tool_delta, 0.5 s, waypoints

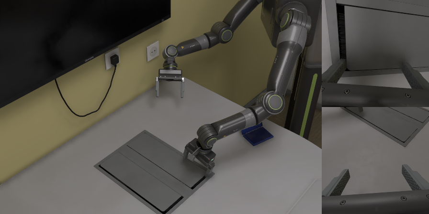R 19 1296 1691, -3 64 -77, -100 -8 -3, 105. L 122 1374 1305, -17 97 15, -71 -23 66, 110. Camera 1497, -1 63 78, 100 2 0

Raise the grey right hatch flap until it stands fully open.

R500500499500500500500 L502509458478526509499
